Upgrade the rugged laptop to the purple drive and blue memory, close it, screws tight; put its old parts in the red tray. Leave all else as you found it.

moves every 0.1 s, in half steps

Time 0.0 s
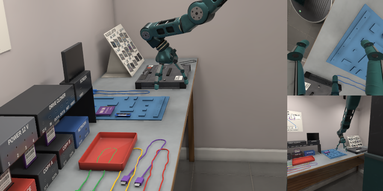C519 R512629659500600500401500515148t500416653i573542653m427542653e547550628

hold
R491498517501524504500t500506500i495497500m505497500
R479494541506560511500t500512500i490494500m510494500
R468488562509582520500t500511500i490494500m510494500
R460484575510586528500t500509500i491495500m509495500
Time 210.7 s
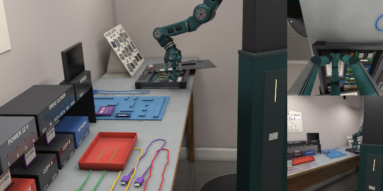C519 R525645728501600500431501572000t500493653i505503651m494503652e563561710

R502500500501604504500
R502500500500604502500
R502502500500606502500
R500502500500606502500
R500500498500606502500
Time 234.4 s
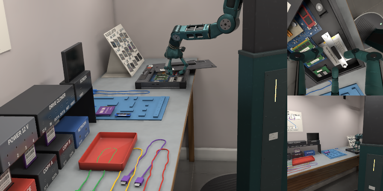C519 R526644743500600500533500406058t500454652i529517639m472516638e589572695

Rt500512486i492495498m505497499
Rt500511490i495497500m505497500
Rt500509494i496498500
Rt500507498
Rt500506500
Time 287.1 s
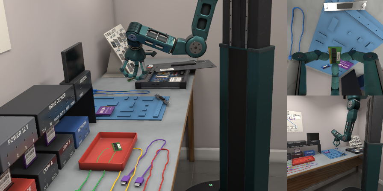C519 R472625663485599501485499401025t500475637i521512637m489506631e542586643

R476492381499466494500
R484490380499464494500
R493490377499462494500
R501490377499458494500
R511490378499452494500
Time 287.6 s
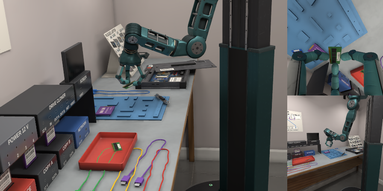C519 R470622630491600498522500402025t500475637i521512637m489506631e539585634

R515490379499448494500
R508488382497446493500
R496488382495444493500
R482490382495440493500
R474490383495440493500
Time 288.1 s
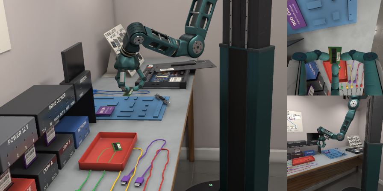C519 R470620597500600494568495427025t500475637i521512637m489506631e535583624

R470488382493438495500
R470488380491436495500
R470488382488434496500
R470488382486430496500
R470488382484428498500
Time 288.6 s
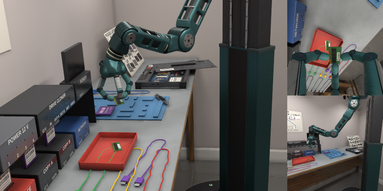C519 R462616564511599489598487483025t500475637i521512637m490506631e524573610

R470488382482428499500
R470488382480426499500
R472490396480434499500
R483494443486464500500
hold
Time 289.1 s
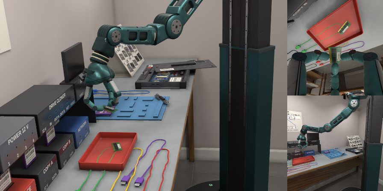C519 R457614540521597484593486535025t500475637i521512637m490506631e512557598

hold
R499498504498500502500
hold
hold
hold
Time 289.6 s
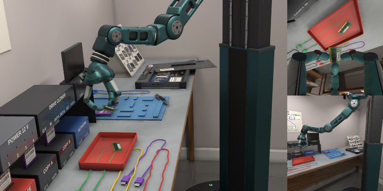C519 R457614541520597483593487535025t500475637i521512637m490506631e512558599

R498500500
R498500500
hold
hold
R500502500
R500512500e500510500
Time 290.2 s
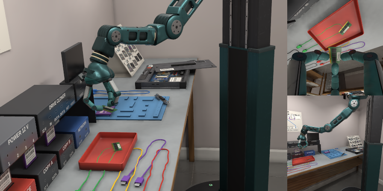C519 R456614540520597483593487535025t500475637i521512637m490506631e512558599

R500524500e500524500
R500536500e500536500
R500548500e500540500
R500550500e500540500
R500544500e500540500
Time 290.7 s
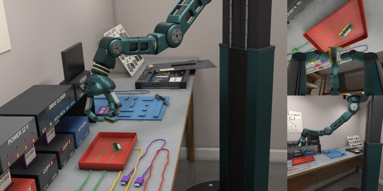C519 R456625540520597483593487535025t500475637i521512637m490506631e512567599

R500538500e500540500
R500538500e500540500
R500538500t500508496i489493492m500500501e500540500
R500538500e500540500
R500538500e500540500
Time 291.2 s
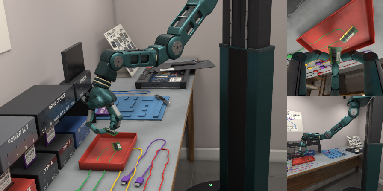C519 R456636540520597483593487535025t500474638i521512636m489506631e512578599

R500540500e500540500
R500538500i490494494e500540500
R500528500i491494494m499500500e500540500
R500512500e500526500
Ri491494495
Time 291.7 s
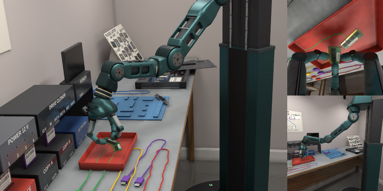C519 R456644540520597483593487535025t500474638i521512636m489506632e512588599

hold
hold
hold
R495508507502486500500
R490514511502472500500
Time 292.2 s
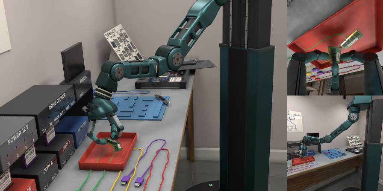C519 R456645541520597485591487539026t500474638i521512636m489507632e511587599

R490522511500476500500
R493532507500484500500t500509494i491493495
R497538504i491493495
R500540500i491493495
R500532500i491493494
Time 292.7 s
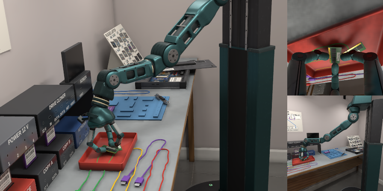C519 R455653543522597488585487551026t500474638i521512637m489507632e508584599

R500518500i490493494
R500508500i490493494
Ri490493494
Rt500509495i490493494m501500500
Ri490492493m501499499
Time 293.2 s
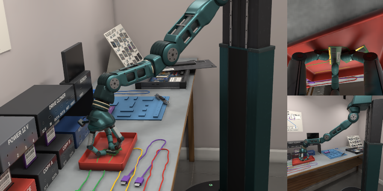C519 R454656543522597488585487551025t500475637i521512637m489506632e507583598

Rt500507496i492494495
Rt500502499i497498499m499500500
Rt500499500i501500500
Ri501501500m498501501
Rt500498500i502501500m497502501
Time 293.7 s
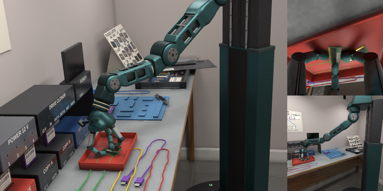C519 R455656543522597488585487551026t500474637i521512636m488507632e508583598

Rt500496499i504502500m494504501
Rt500495500i505503500m494504501
Rt500496500i505503501
Rt500499500
Ri503502501
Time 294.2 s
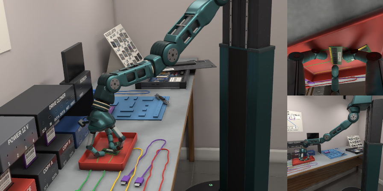C519 R455656543522597488585487551038t500469637i526515636m482510633e508583598

hold
hold
hold
hold
R500486500
R500468500
